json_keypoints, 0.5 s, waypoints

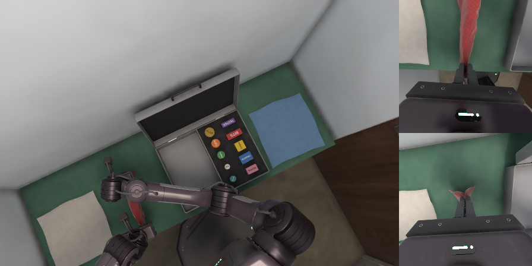R 544 -2 926, 16 -8 -98, -45 -89 0, 2. L 375 84 926, 16 -8 -98, -46 -89 0, 8. Base. Camera 302 -159 2110, 11 -14 -98, -77 -64 0
{"right": {"points": [525.2, 7.1, 1044.1, 549.0, 7.5, 925.9, 539.2, -12.1, 925.9]}, "left": {"points": [356.1, 93.7, 1044.3, 368.6, 71.3, 926.3, 381.4, 96.1, 926.2]}, "base": [0.0, 0.0, 0.000]}

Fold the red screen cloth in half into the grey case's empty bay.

{"right": {"points": [525.6, 6.4, 1086.3, 549.0, 5.8, 968.2, 540.0, -12.1, 968.2]}, "left": {"points": [356.4, 93.3, 1086.2, 369.5, 72.4, 968.1, 380.7, 94.2, 968.0]}}
